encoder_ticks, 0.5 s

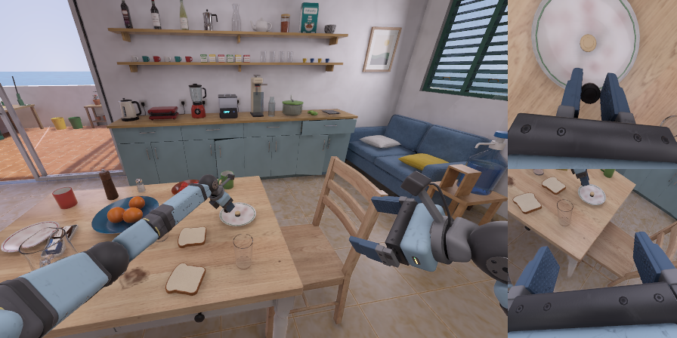R joints 38 24 -33 127 -128 69 -21, 526 -53 388, 48 78 -40, 86 -32 40, 94. L joints 46 32 -31 59 -126 66 -21, 797 439 98, 45 -21 -87, -41 -91 1, 25. Torso joints 313. Camera 152 36 664, 82 35 -45, 39 -92 0
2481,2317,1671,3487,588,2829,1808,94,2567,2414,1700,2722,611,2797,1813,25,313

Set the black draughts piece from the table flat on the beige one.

2481,2318,1671,3487,589,2829,1808,94,2620,2364,1684,2607,579,2753,1825,16,313
